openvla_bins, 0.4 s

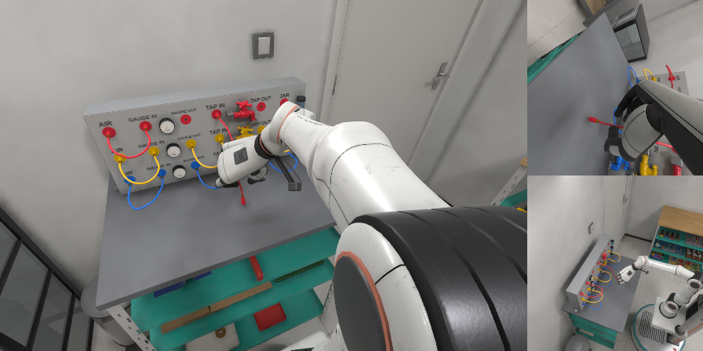R -60 22 743, 3 30 95, -98 19 -2, 11, tips 24 43 155, 25 90 156, 9 62 105, -14 57 94, -30 56 85. Base. Head -23 38. Camera 586, 0 -78 -62

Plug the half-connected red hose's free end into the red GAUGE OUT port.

133 149 143 133 101 102 20 128 128 128 128 128 128 128 128 128 128 128 128 128 128 128 128 128 128 128 128
